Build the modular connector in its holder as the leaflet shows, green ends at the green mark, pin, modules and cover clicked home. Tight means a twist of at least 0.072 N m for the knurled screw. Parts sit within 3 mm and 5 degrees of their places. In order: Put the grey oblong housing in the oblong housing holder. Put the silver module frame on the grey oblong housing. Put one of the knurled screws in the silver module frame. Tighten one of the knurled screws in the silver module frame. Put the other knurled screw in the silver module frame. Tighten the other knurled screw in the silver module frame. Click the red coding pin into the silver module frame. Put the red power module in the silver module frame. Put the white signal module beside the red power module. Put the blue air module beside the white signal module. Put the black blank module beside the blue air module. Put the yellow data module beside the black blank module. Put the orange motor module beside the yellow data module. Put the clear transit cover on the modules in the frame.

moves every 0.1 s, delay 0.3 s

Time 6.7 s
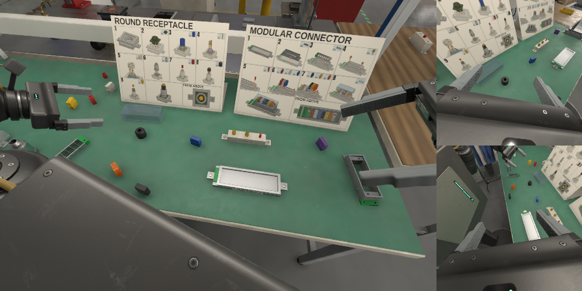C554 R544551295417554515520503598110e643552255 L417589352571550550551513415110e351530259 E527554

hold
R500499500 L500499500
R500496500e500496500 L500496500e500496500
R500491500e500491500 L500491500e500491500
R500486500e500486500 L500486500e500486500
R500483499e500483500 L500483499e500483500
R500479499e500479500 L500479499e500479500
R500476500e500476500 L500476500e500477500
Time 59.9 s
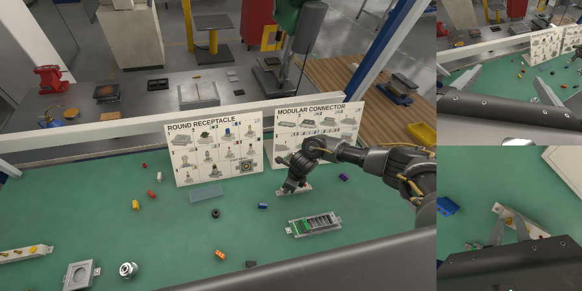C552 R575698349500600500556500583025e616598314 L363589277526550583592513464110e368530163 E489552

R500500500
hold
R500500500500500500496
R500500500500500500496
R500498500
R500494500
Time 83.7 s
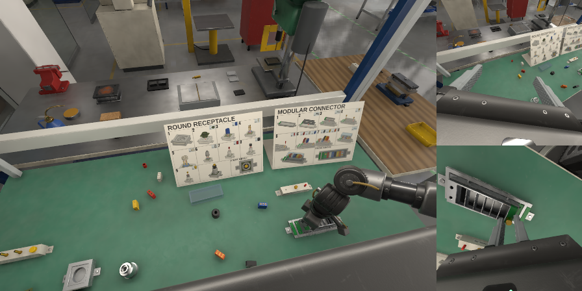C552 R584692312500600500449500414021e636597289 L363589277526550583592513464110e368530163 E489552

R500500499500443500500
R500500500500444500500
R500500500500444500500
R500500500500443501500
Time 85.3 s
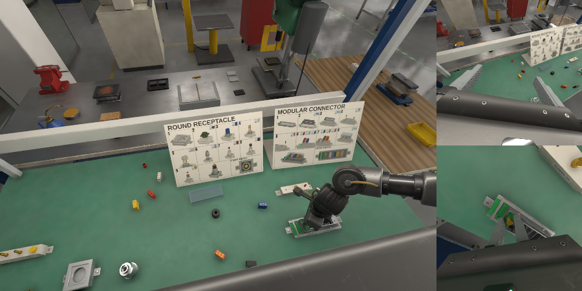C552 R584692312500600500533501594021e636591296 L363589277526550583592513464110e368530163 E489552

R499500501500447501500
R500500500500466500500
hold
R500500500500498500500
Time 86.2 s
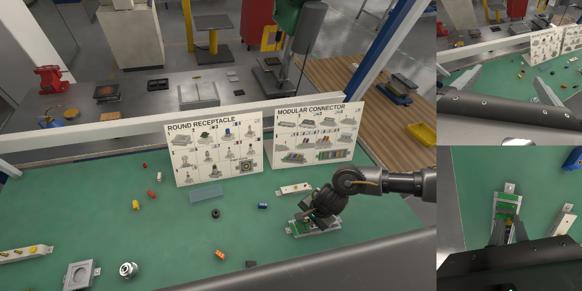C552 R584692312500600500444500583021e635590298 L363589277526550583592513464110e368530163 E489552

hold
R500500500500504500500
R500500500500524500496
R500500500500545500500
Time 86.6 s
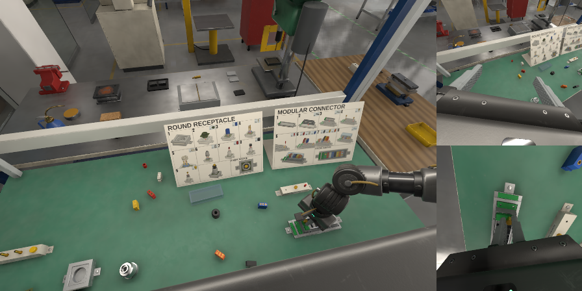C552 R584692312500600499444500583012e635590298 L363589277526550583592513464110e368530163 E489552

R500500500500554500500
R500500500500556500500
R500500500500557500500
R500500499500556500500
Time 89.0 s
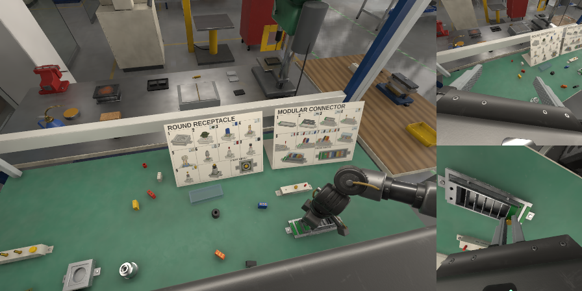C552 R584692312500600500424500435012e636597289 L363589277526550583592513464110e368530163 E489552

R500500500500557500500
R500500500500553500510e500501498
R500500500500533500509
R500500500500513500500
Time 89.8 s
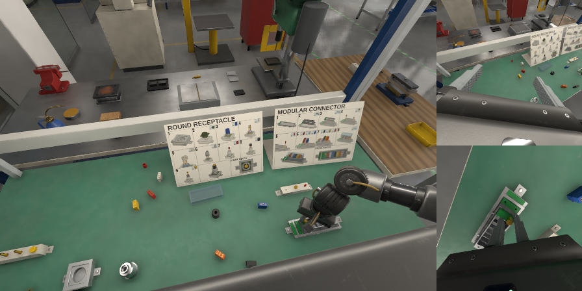C552 R584692312500600500414500551021e635600286 L363589277526550583592513464110e368530163 E489552

R500500500500450500500
R500501500500449500500
R500500500500448500500
R500500500500447500500
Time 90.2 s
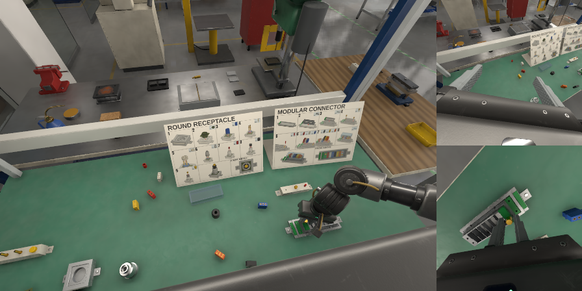C552 R584692312500600500401500513021e635599287 L363589277526550583592513464110e368530163 E489552

R500500500500447500500
R501500500500448500500
R500499500500448501500
R500500500500447501500
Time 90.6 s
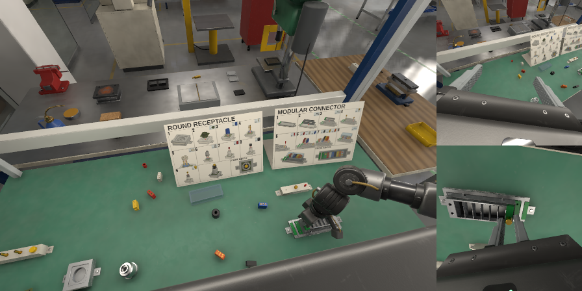C552 R584692312500600500420500440021e635598288 L363589277526550583592513464110e368530163 E489552

R500500500500448500500
R500500500501448500500
R500500500501448500500
R500500500500448500500
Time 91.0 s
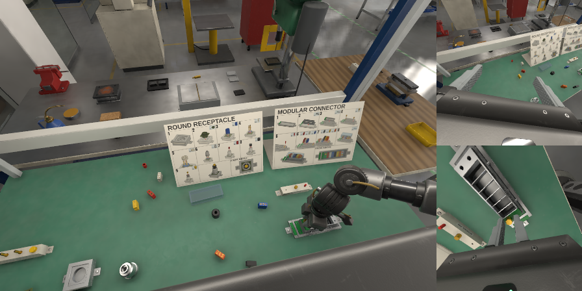C552 R584692312500600499493499400021e636596290 L363589277526550583592513464110e368530163 E489552

R500499500500447500500e500494507
R500500500500447500500
R500500500500447500500
R500500500500448500500
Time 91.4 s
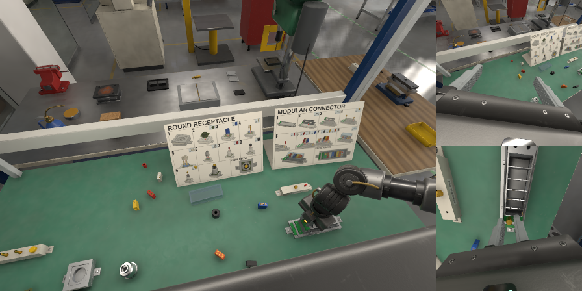C552 R584692312500600500564500423021e636595292 L363589277526550583592513464110e368530163 E489552

R500500500500448501500
R500500499500448500500
R500500500501448500500
R500500500500451500500
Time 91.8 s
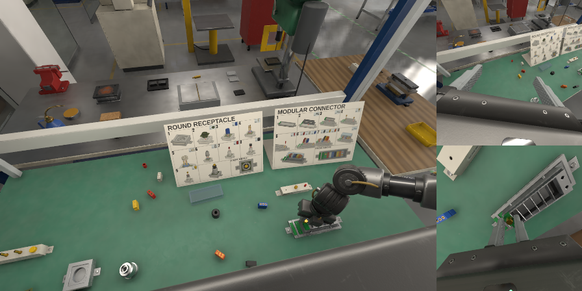C552 R584692312500600500598500480021e636594293 L363589277526550583592513464110e368530163 E489552

R501500500500469500500
R500500500
hold
hold
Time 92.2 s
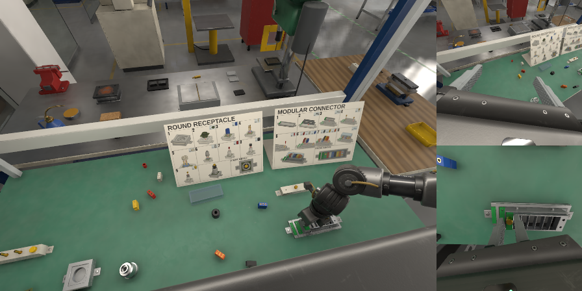C552 R584692312500600500586500551021e636593295 L363589277526550583592513464110e368530163 E489552

R500499500500500500479
hold
hold
hold
R500500500500512500500
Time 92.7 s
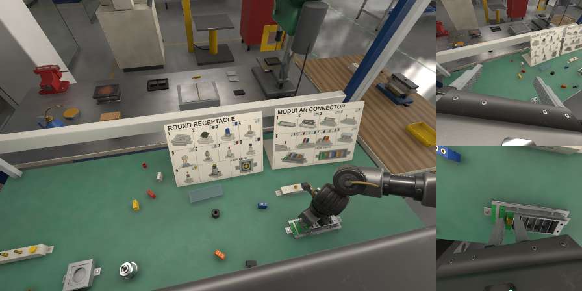C552 R584692312500600500585500553014e636592295 L363589277526550583592513464110e368530163 E489552

R500500500500534500500
R500500500500550500500
R500500500500555500500
R500500500500556500500
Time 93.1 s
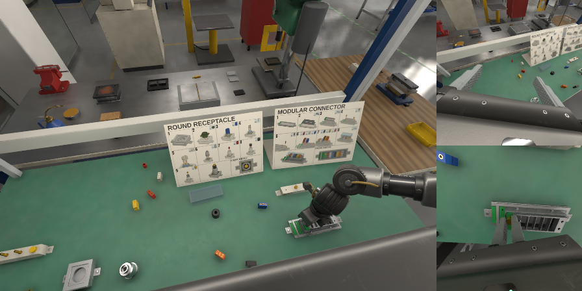C552 R584692312500600500591500541011e636593294 L363589277526550583592513464110e368530163 E489552

R500500500500556500500
R500500500500556500500
R500500500500557500500e501501498
R500500500500556500500
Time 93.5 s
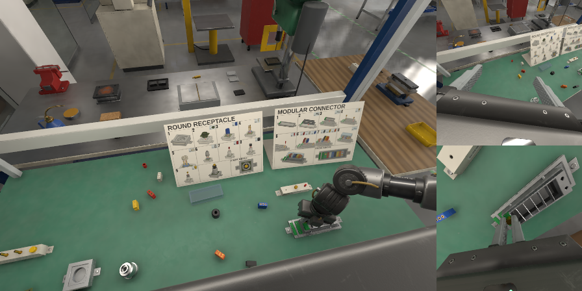C552 R584692312500600500593500463011e636594293 L363589277526550583592513464110e368530163 E489552

R500500500500556500500
R500500500500556500500
R500500500500556500500
R500500500500557500500
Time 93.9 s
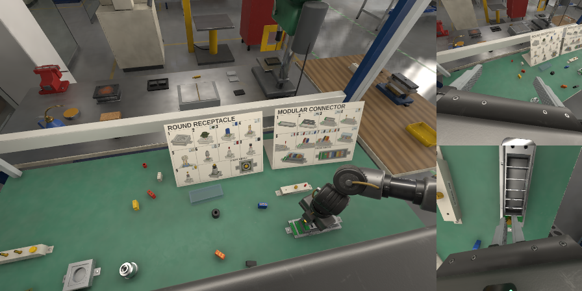C552 R584692312500600500535500406011e636595292 L363589277526550583592513464110e368530163 E489552

R500500500500557500500
R500500500499556500500
R500500499499557500500
R500500499500557500500
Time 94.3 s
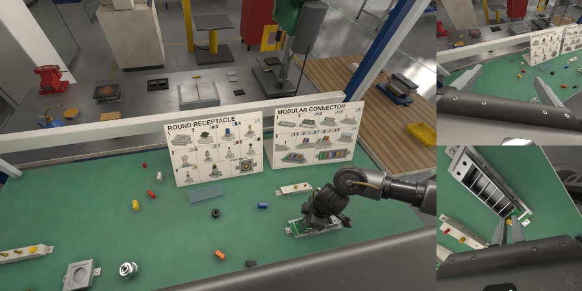C552 R584692312500600500456500410012e636597290 L363589277526550583592513464110e368530163 E489552

R500500499500557500500e500501497
R500500500500557500500
R500500501500557500500
R500500500500544500500
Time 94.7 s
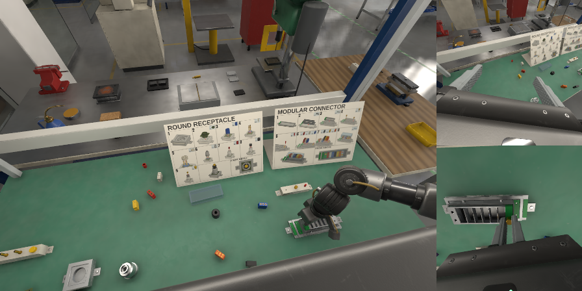C552 R584692312500600500402500481012e635599287 L363589277526550583592513464110e368530163 E489552

R500500500500523500500
hold
hold
R500500500500500500514
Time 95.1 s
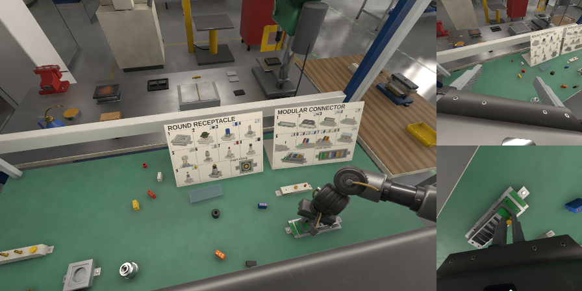C552 R584692312500600500408500539012e635600286 L363589277526550583592513464110e368530163 E489552

hold
hold
hold
hold
hold
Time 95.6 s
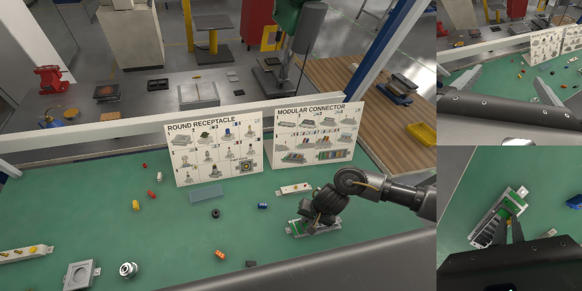C552 R584692312500600500409500541012e635600286 L363589277526550583592513464110e368530163 E489552

hold
R500496500
R500491500
R500485500
R500482501500497500500
R501485505500481500500
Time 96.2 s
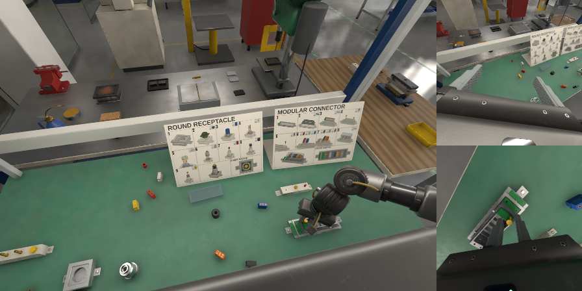C552 R584691312500600500409500541025e635600286 L363589277526550583592513464110e368530163 E489552

R501490509500464500500
R500496511500456500500e499491513
R501498513500455500514e499490515
R502499515500454500500
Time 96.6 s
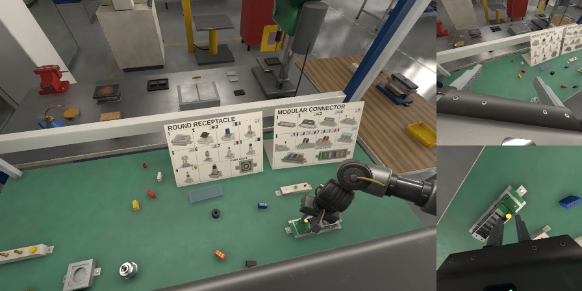C552 R584685313500600500405500531025e636597288 L363589277526550583592513464110e368530163 E489552

R501499514500455500500
R501499513500455500500
R501499514500454500500
R500500514500454500500
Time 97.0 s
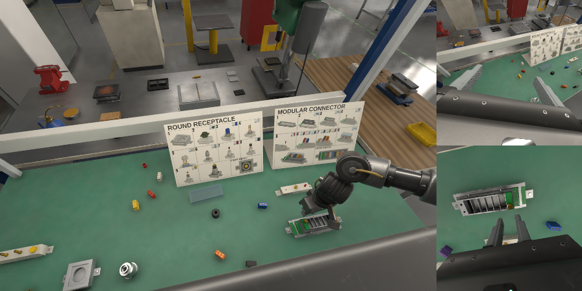C552 R584683318500600500406500466026e636593293 L363589277526550583592513464110e368530163 E489552

R500500515500454500500
R501500514500454500500
R502500514500454500500
R501500514501454500500
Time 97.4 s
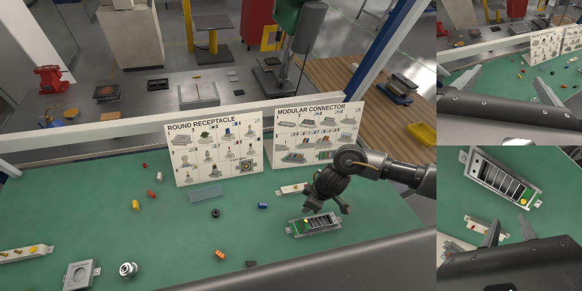C552 R585683324500600500448500415039e634593297 L363589277526550583592513464110e368530163 E489552

R501499514501454500500
R501499514500454500500
R500500514500454500500
R500500515500454500500
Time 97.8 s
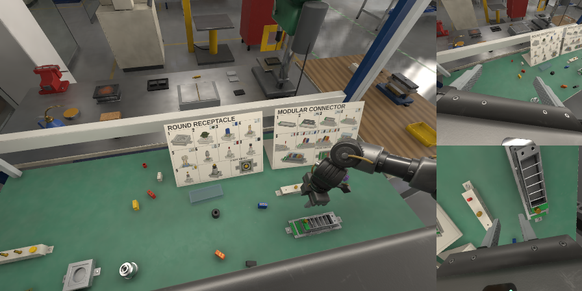C552 R585683330500600500512500401039e633592300 L363589277526550583592513464110e368530163 E489552

R501500514501454500500
R501500514501455500500e496494510
R501501513500455500500
R501501514500454500500
